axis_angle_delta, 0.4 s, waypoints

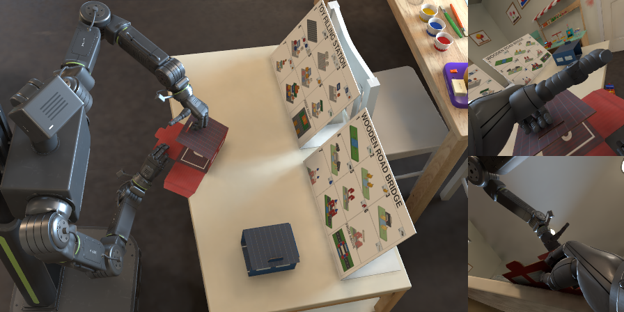R 323 260 7, 56 83 -4, 21 -9 97, 0, tips 11 36 104, 19 43 104, 5 45 105, -8 34 52, -17 33 47. L 420 262 111, -1 -24 -97, -90 42 -9, 19, tips 103 -1 27, 17 -32 94, 4 -34 92, -8 -33 89, -22 -37 84. Base. Camera 437 -871 1680, 6 55 -83, 100 0 7

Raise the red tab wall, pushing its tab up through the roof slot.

right position: 0.4 -0.2 1.4; rotation: 0.40 0.91 0.00 20.2; thumb: 0.8 3.7 -2.6; index: -0.4 -1.8 -1.0; middle: -0.2 -2.1 -1.4; ring: 0.0 0.0 -0.3; little: 0.0 0.0 -0.2
left position: 0.0 0.0 -0.1; gripper: 1.9; thumb: 0.0 0.1 -0.1; index: 0.0 0.0 0.0; middle: -0.1 0.1 0.0; ring: 0.0 0.1 0.0; little: 0.5 0.2 -0.1
base: 0.0 0.0 0.0
